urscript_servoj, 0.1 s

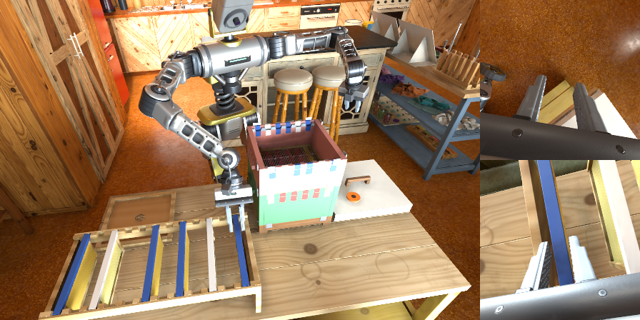R joints 91 35 -119 75 62 -49 78, 628 -281 164, 52 -18 -84, -33 -94 0, 25. L joints 104 79 -112 112 77 -98 -37, 350 444 245, -12 33 -94, 94 35 1, 36. Torso joints 440. Base. Camera 1100 -482 821, -71 34 -62, 46 89 -4
servoj([1.5893, 0.6194, -2.0850, 1.3053, 1.0825, -0.8554, 1.3581]) # right
rq_move(198) # right
servoj([1.8223, 1.3834, -1.9629, 1.9577, 1.3399, -1.7021, -0.6423]) # left
rq_move(172) # left
set_torso([0.440])
set_base([0.000, 0.000, 0.0000])

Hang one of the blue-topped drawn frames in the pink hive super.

servoj([1.5646, 0.6114, -2.0843, 1.2884, 1.0647, -0.8402, 1.3695]) # right
servoj([1.8224, 1.3825, -1.9630, 1.9573, 1.3403, -1.7019, -0.6417]) # left
set_base([0.000, 0.000, -0.0001])
